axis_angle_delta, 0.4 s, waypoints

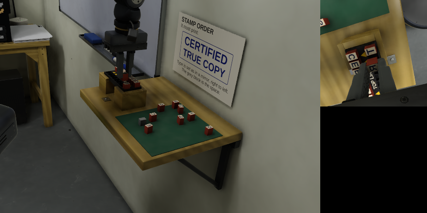R 386 -316 932, 0 1 -100, -60 80 1, 16. Base. Camera -501 -464 1304, 88 3 -47, 9 -99 9

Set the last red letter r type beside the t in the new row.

position: -0.2 0.0 -1.1; rotation: 0.02 0.03 -1.00 0.5; gripper: 0.0
base: 0.0 0.0 0.0
